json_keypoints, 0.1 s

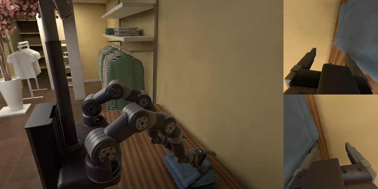R 672 -108 150, 91 -3 -42, 42 -2 91, 94. L 606 92 147, 90 -3 -43, -43 1 -90, 94. Base. Camera 30 -707 877, 32 88 -36, 94 -34 -1
{"right": {"points": [563.2, -104.8, 201.4, 647.6, -107.0, 98.8, 696.0, -108.8, 202.0]}, "left": {"points": [497.5, 95.7, 198.9, 581.3, 92.6, 95.9, 630.2, 91.0, 198.9]}, "base": [0.0, 0.0, 0.000]}

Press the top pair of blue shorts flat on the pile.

{"right": {"points": [561.1, -107.0, 230.3, 639.0, -109.8, 122.7, 693.6, -111.1, 222.8]}, "left": {"points": [502.3, 93.2, 228.6, 579.4, 91.1, 120.5, 634.8, 89.6, 220.0]}}
